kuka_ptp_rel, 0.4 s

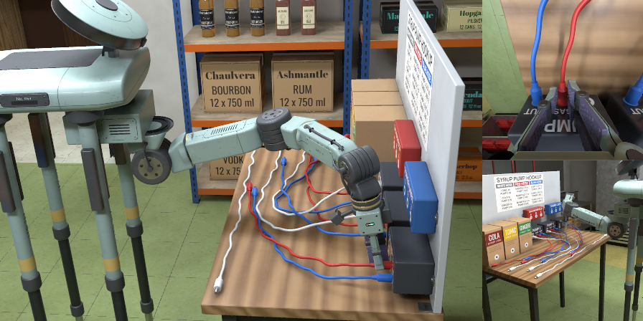R joints 0 105 91 66 -94 -89 -61, 797 -354 70, 20 -2 -98, 10 100 0, 17. Torso joints 608. Base. Camera 580 -1541 889, -6 90 -42, 100 5 -5

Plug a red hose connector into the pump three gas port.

PTP_REL {A1 0.46, A2 -0.20, A3 -0.02, A4 -1.01, A5 0.01, A6 -0.19, A7 0.65}
GRIP(30.0)
